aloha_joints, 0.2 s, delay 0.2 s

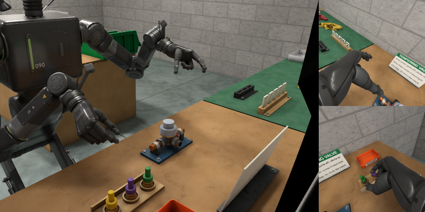R joints 29 13 -39 124 -11 -91 102, 498 -47 162, 54 54 -64, 71 -71 0, 19, tips 15 23 124, 15 70 125, 6 44 75, -10 40 66, -22 39 59. L joints 0 50 27 136 37 -78 92, 438 389 256, 68 -43 -60, -55 -83 -3, 96, tips 15 12 123, 24 -105 124, 6 -106 125, -10 -40 66, -22 -39 60. Torso joints 287. Base. Camera 1042 -486 563, -60 69 -40, 75 66 2
[-0.008, 0.872, 0.464, 2.373, 0.651, -1.359, 1.613, 1.00, 0.015, 0.012, 0.123, 0.024, -0.105, 0.124, 0.006, -0.106, 0.125, -0.010, -0.040, 0.066, -0.022, -0.039, 0.060, 0.507, 0.219, -0.683, 2.165, -0.194, -1.584, 1.785, 0.19, 0.015, 0.023, 0.124, 0.015, 0.070, 0.125, 0.006, 0.044, 0.075, -0.010, 0.040, 0.066, -0.022, 0.039, 0.059, 0.287, 0.000, 0.000, 0.000]

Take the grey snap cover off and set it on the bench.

[-0.017, 0.927, 0.115, 2.387, 0.440, -1.206, 1.789, 1.00, 0.015, 0.012, 0.123, 0.023, -0.106, 0.124, 0.006, -0.106, 0.125, -0.010, -0.040, 0.066, -0.022, -0.039, 0.061, 0.509, 0.218, -0.683, 2.167, -0.193, -1.587, 1.783, 0.20, 0.015, 0.023, 0.124, 0.015, 0.070, 0.125, 0.006, 0.043, 0.074, -0.010, 0.040, 0.067, -0.021, 0.039, 0.059, 0.286, 0.000, 0.000, 0.000]
